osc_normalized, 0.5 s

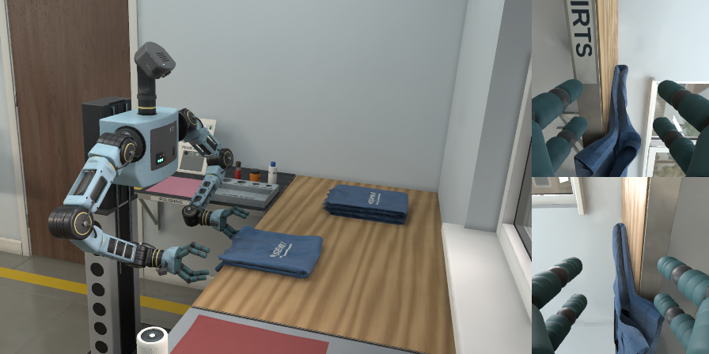R 352 -197 24, 98 17 -2, -2 0 -100, 60, tips 19 -38 131, 19 38 131, -19 39 131, -19 -39 131. L 360 178 19, 100 2 -1, 1 0 100, 60, tips 18 38 131, 19 -38 131, -19 -38 131, -19 38 131. Base. Camera 923 -1561 779, -26 92 -30, 96 28 5

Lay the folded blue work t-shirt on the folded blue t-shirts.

[0.093, 0.065, -0.023, -0.006, -0.028, 0.014, -0.08, 0.000, 0.000, 0.000, 0.000, 0.000, 0.000, 0.000, 0.000, 0.000, 0.000, 0.000, 0.000, 0.071, -0.029, -0.006, -0.002, -0.011, -0.027, -0.08, 0.000, 0.000, 0.000, 0.000, 0.000, 0.000, 0.000, 0.000, 0.000, 0.000, 0.000, 0.000, 0.000, 0.000, 0.000]
